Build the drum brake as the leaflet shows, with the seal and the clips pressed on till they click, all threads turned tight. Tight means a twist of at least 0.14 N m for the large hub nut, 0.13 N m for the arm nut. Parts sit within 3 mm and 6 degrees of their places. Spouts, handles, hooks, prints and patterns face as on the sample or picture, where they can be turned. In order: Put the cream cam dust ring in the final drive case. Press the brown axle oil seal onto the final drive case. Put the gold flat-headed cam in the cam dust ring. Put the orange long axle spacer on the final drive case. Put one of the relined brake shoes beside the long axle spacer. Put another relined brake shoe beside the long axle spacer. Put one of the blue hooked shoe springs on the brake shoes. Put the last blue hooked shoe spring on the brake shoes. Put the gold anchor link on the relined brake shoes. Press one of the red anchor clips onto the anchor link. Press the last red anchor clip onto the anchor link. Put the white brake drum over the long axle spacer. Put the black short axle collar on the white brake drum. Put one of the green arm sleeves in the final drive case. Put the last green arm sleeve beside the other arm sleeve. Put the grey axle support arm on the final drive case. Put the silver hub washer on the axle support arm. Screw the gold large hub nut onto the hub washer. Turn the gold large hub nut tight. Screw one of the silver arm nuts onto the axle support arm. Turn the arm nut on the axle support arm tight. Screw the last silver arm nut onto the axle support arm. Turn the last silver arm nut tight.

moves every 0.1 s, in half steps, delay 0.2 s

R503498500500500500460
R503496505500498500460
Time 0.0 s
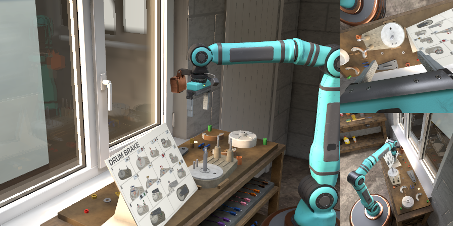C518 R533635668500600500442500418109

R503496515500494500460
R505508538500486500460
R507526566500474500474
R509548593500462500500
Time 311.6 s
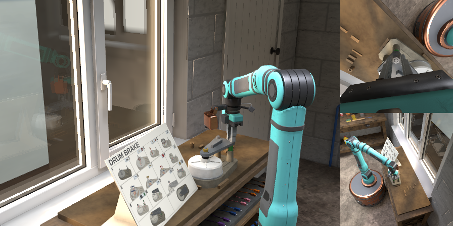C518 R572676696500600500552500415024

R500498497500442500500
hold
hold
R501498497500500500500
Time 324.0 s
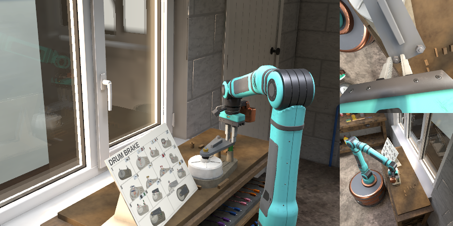C518 R572676696501600499422501562023

R501498497500354500500
R501498498500354500500
R502498496500354500500
R501498496500354500500
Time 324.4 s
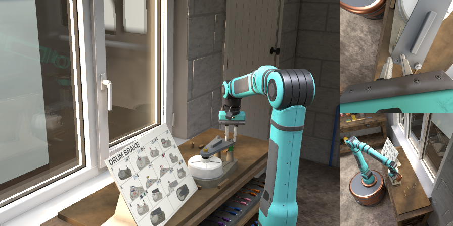C518 R571676696501600500401501487023

R501496496499354502500
R501496498499354502500
R501496499499360501500
R500498497500386500500
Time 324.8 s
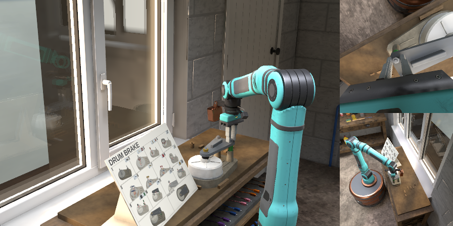C518 R572676696500600500441500419023

R501498497500416500477
R499498498500450500500
hold
hold
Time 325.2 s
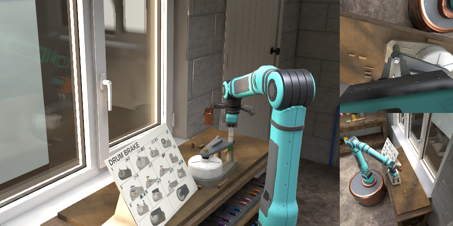C518 R572676696500600500492500400016

R500498498500504500500
R500498498500532500500
R500498498500564500500
R500498498500600500500
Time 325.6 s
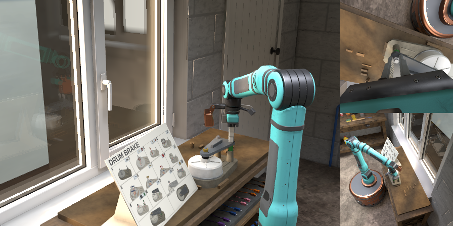C518 R572676696500600500490500400016

R500498498500624500500
R499498498500640500500
R499498498502646499500
R500498497502650499500
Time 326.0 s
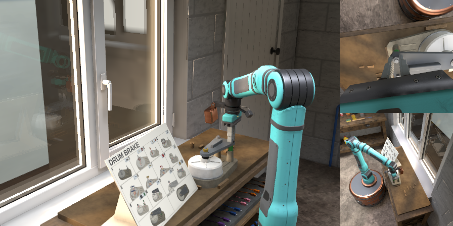C518 R572676696500600499428500431016

R500498497501650498500
R499498497501650498500
R499498498502650499500
R498498498502650500500
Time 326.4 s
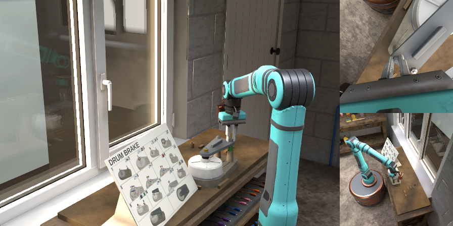C518 R572676696500600499400500496016

R500498498502650500500
R499498496500650500500
R499498498500650500500
R499498499500650500500
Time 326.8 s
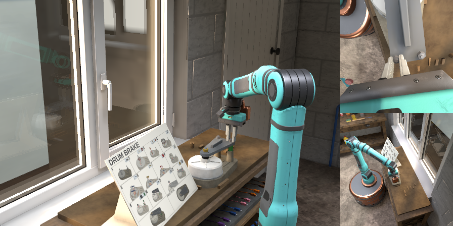C518 R572677696500600500429500570016

R499498497500650500500
R499498497500650500500
R498498498500650500500
R498498498500640500500
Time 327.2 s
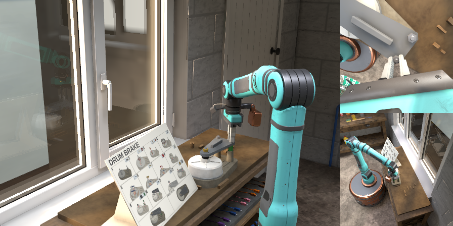C518 R572677696500600500503500600016

R498498499500612500500
R499498498500580500500
hold
R499498498500522500500
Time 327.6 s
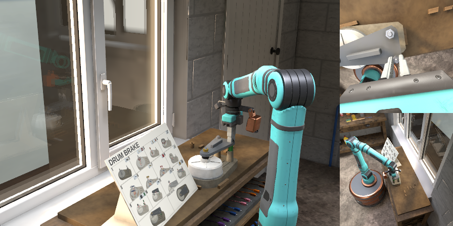C518 R572677696500600500564500577016

hold
hold
hold
hold
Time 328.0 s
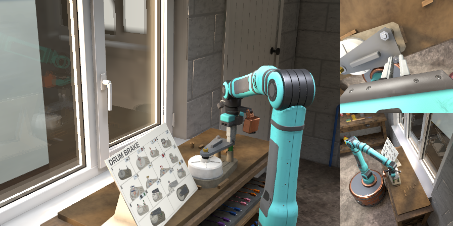C518 R572677696500600500571500570016

R500498497
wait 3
R500498497500500500510
R500498497500500500509
hold
hold
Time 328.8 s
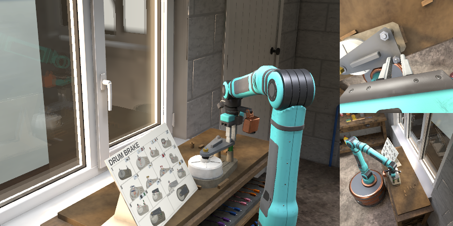C518 R572677696500600500571500570025

R501494499
R500482500
R499464499
R499438499
R500418497
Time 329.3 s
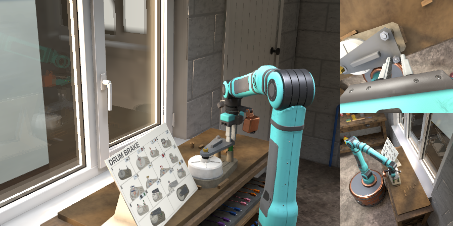C518 R572674696500600500571500570025

R500412497
R500422497
R500448497
R500472497
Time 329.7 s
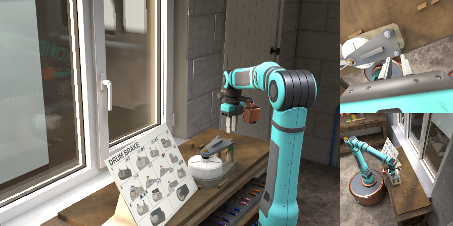C518 R572662696500600500571500570025

hold
hold
hold
hold
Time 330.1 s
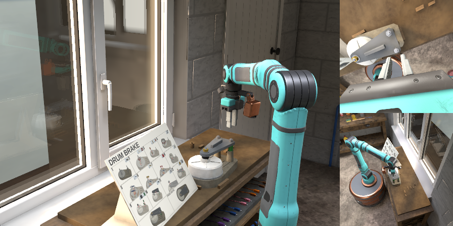C518 R572659696500600500571500570025

hold
hold
hold
hold
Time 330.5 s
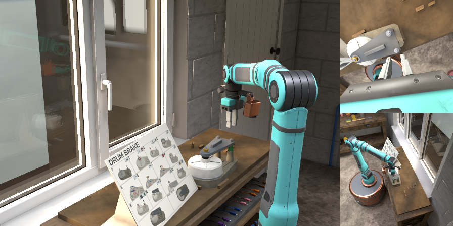C518 R572659696500600500571500570025

hold
hold
hold
hold
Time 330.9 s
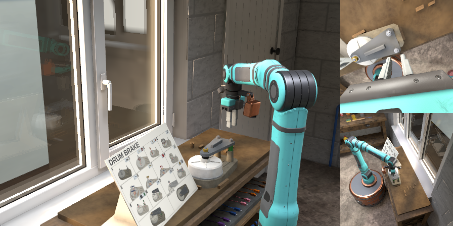C518 R572659696500600500571500570025

done
